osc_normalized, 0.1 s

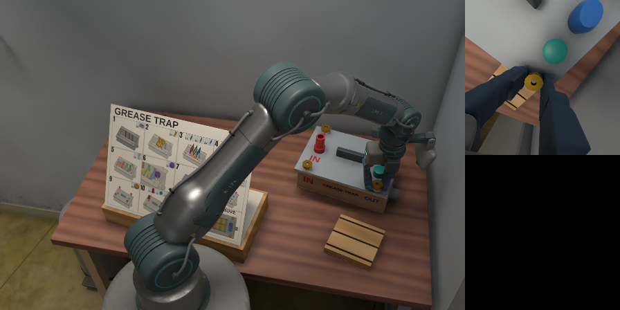R 229 -600 140, 1 0 -100, -23 -97 0, 27. Base. Camera -573 -78 1197, 69 -10 -72, -20 -98 -6

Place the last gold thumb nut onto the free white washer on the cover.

[-0.014, 0.011, 0.000, -0.001, -0.001, -0.336, 0.53, 0.000, 0.000, 0.000]
